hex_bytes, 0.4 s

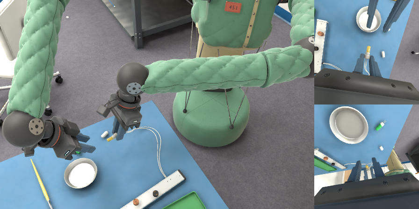R -203 666 403, 47 83 30, -54 0 84, 32. L -119 676 447, -28 94 -19, -54 0 84, 16. Camera 773, 0 77 64, 100 0 0

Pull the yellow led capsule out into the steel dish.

6A27AF93F800800800B58800800800800800800EB0
